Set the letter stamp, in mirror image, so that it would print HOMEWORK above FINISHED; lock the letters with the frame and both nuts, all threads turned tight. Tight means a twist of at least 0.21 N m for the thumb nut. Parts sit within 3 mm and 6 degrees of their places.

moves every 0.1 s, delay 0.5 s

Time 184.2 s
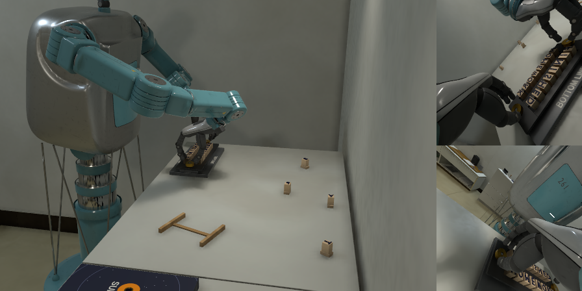C519 R478627594485599506405484526028t515525624i524568625m506569625e458566542 L489627649515599494408516536028t515475624i524432626m507431625e458591737

R500500500500500500500
hold
hold
hold
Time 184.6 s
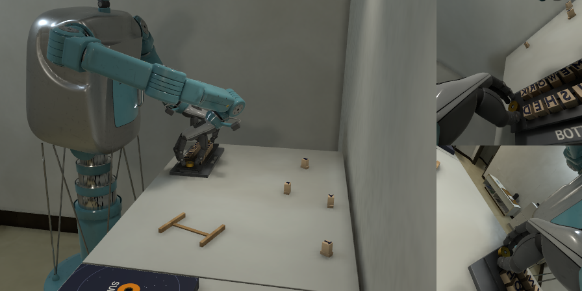C519 R478630594484599496405484474028t515525624i524568625m506569625e466561557 L489630648516599502403516485028t515475624i524432626m507431625e452606714

L500501499
hold
hold
hold
R500501500500504500500t500506500i500496500m500495500 L500501500500504500500t501495500i500505500m500506500
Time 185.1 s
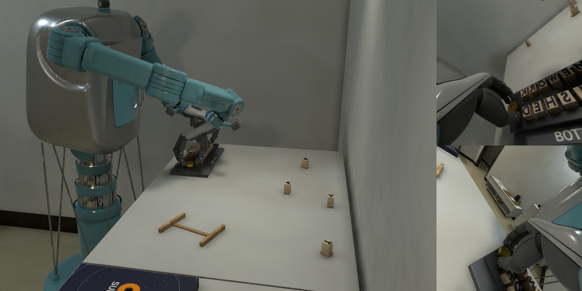C519 R478630594484599496405484474028t515525624i524568625m506569625e466561557 L489630648516599503403516485028t515474624i524432626m507431625e452606713

R500501500500510500500 L500502501499510500500
R500501499500525500500t500501500m500495500 L501502502499523500500t500498500i500502500m500503500
R500501498500540500500t500504499i499500500m500499500 L501502502500536500500t500494498i499502499m499502498e511473550
R500502497500549500500t502513496i499497499m500495498 L501502502501546499500t499488496i499504498m499504497
R500501497500554501500t503520494i499493498m499492496e473504452 L501502502500550500500t498484495i499506498m500506497
R499501498501556501500t503519494i499492498m499490496 L502502503500552500500t498482494i499507498m500508497
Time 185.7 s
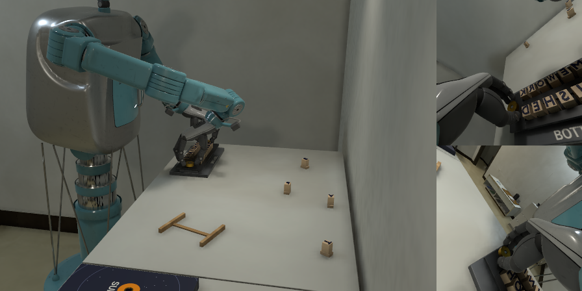C519 R478630594484599497404484478025t515527625i524567625m506566625e466561557 L489630648516599502402516489024t515473624i524434626m507433626e452606714

R499500498501555500500i499492498e460501449 L503502503500551500500t498479493i499508497m500510496
R499500498501548500500m500490496 L503501502499544500500
R499500499501540501500t503517495 L504501501499537500500t497480493
R499500499500536500500t503516495e469496473 L504501501499533500500i499506498
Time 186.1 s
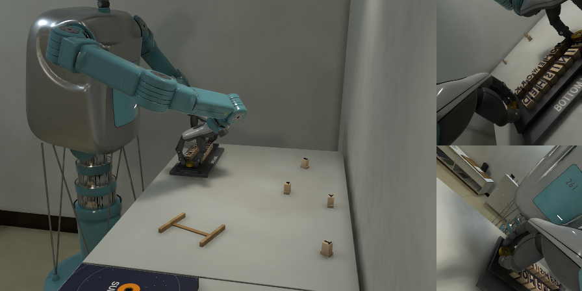C519 R478630593486599506408484535021t514529624i523565625m507566626e461564546 L489630648515599494411516542019t518470624i523437625m506435625e456596732

R499500499500533500500 L504501500499530500500t496481494e528464492
R499500499501529500500t502515496m500491497 L505501500499528500500e527468488
R499501499500528500500t502514496 L506501500500526499500t496482494m500509497
R499501499500528500500i499493498e485488487 L505501499500525499500t495483494i499505498m500508497
